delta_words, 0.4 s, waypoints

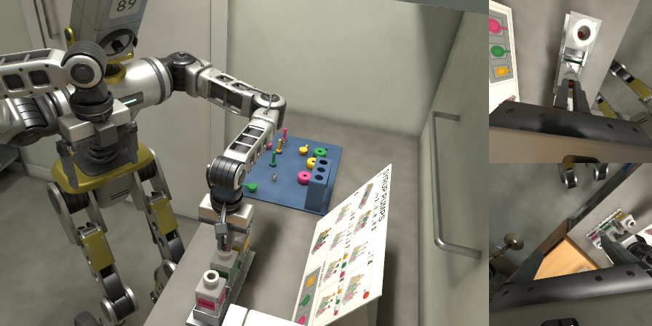R -237 516 650, 0 100 0, 75 0 67, 110. L -7 759 695, 0 100 0, -95 0 31, 10. Base. Camera 920, 3 60 80, 100 -5 0

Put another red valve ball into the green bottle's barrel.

R right 0 L right 1 down 1 away 1 tipaway 0 close 5 B500500500
